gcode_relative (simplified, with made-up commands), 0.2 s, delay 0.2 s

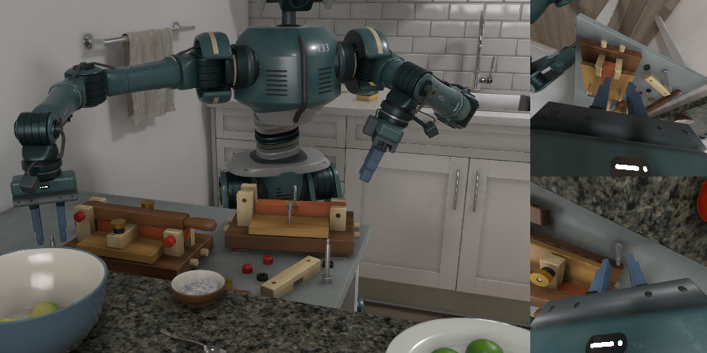R 440 -606 91, 0 0 -100, 4 -100 0, 29. L 479 22 169, -16 -35 -92, 91 -41 0, 28. Base. Camera 1537 -494 543, -91 26 -31, 27 96 -1

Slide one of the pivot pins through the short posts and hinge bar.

T1 G91 G1 X0.5 Y0.7 Z-1.7
